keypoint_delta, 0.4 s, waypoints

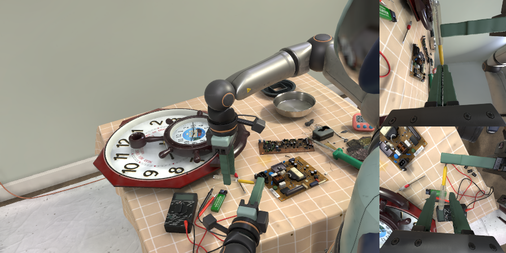R 15 601 700, 1 100 0, -36 0 -93, 28. L 87 617 671, 37 0 93, 0 -100 0, 2. Camera 1247, -8 53 84, 99 14 0

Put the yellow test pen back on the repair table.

R500511500500499499500499499 L500500500500504500500495500
